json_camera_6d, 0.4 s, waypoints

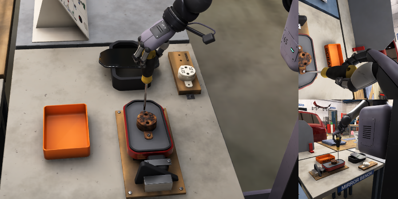R -3 -98 1203, -23 53 82, -83 34 -45, 26, tips 14 18 104, 20 56 105, 6 57 105, -8 36 46. Base. Camera 969, 6 -74 -67
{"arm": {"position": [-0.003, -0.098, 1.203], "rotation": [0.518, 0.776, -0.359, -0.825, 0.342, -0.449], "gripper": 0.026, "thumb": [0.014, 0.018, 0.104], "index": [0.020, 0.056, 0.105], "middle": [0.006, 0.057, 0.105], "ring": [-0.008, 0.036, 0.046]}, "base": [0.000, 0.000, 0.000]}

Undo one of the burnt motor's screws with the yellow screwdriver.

{"arm": {"position": [-0.005, -0.099, 1.203], "rotation": [-0.478, 0.769, -0.425, -0.873, -0.362, 0.328], "gripper": 0.011, "thumb": [0.015, 0.045, 0.095], "index": [0.018, 0.042, 0.101], "middle": [0.005, 0.045, 0.101], "ring": [-0.008, 0.036, 0.046]}, "base": [-0.001, 0.000, 0.000]}
